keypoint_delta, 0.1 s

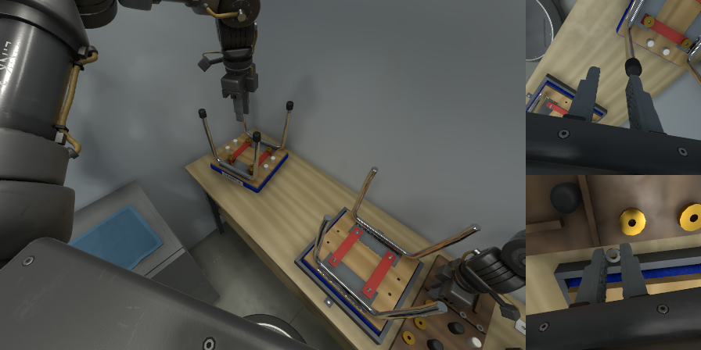R 502 683 139, 0 100 1, -66 1 -75, 15. L -58 343 525, 1 100 0, 34 0 94, 29. Base. Camera 753, 0 76 65, 100 0 0

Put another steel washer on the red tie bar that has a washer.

R452488504491500499508499498 L500500500 B500500500
